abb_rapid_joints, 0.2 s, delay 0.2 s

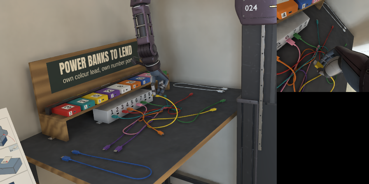R joints 30 100 -115 110 78 -24 -163, 38 -448 940, 33 3 -94, -94 15 -32, 10, tips 12 28 104, 19 51 105, 6 51 106, -9 36 47, -18 35 43. Torso joints 871. Base. Camera 1058 238 1322, -76 -58 -29, -59 81 -9
MoveAbsJ [30.3,100.4,-114.6,109.7,77.8,-24.4,-162.8], vmax, fine, tool0;
g_MoveTo 10.5;
Set_thumb [11.9,27.5,104.4];
Set_index [19.3,50.7,105.2];
Set_middle [5.8,50.6,105.7];
Set_ring [-8.6,36.1,46.9];
Set_little [-18.2,35.0,42.9];
Set_torso [871.0];
Set_base [0.0,0.0,0.0];

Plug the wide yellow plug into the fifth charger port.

MoveAbsJ [25.6,100.1,-119.5,107.8,85.2,-1.2,-170.6], vmax, fine, tool0;
g_MoveTo 0.0;
Set_thumb [14.9,49.5,95.4];
Set_index [18.1,40.7,101.4];
Set_middle [4.8,37.5,98.7];
Set_ring [-8.9,35.6,46.7];
Set_little [-17.8,35.0,42.9];
